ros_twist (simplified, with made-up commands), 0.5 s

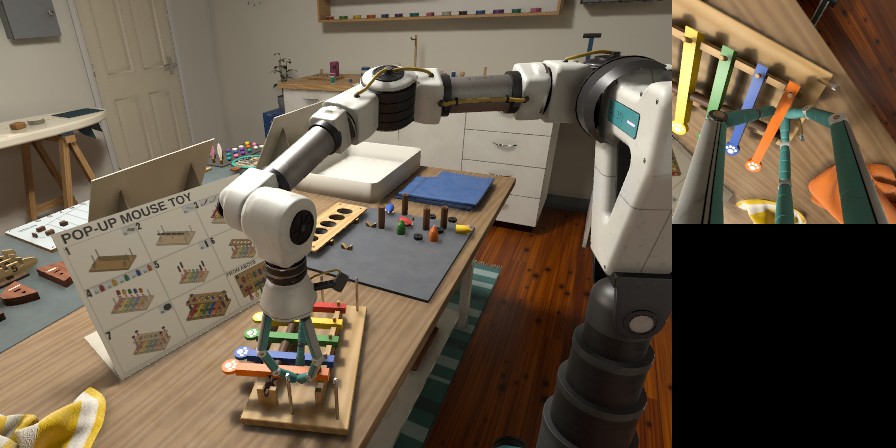R 526 181 74, 3 -5 -100, -1 100 -5, 9, tips 0 -20 199, 8 3 198, -2 3 198. Base. Camera 313 690 612, 23 -87 -44, -97 -23 -4

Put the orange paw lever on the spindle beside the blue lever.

twist: {linear: {x: -0.001, y: 0.000, z: -0.023}, angular: {x: 0.00, y: 0.00, z: 0.00}}
gripper: {position: 0.000}
thumb: {thumb_x: 0.000, thumb_y: 0.000, thumb_z: 0.000}
index: {index_x: 0.000, index_y: 0.000, index_z: 0.000}
middle: {middle_x: 0.000, middle_y: 0.000, middle_z: 0.000}
cmd_vel: {linear: {x: 0.000, y: 0.000}, angular: {z: 0.000}}
